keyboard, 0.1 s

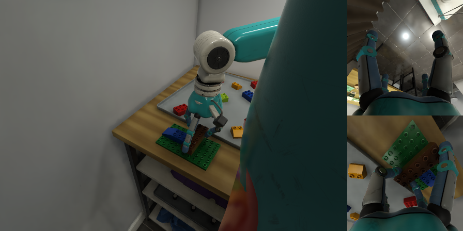R 75 330 328, -1 100 -3, -83 1 56, 25, tips 0 -19 122, 82 0 118, 0 20 122, -83 0 119. L -295 188 -511, 0 100 0, 53 0 85, 126, tips 0 73 123, 73 0 123, 0 -73 123, -73 0 123. Base. Head -58 40. Camera 374, 0 64 77, 100 0 0

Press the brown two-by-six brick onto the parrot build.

R> f2 x15
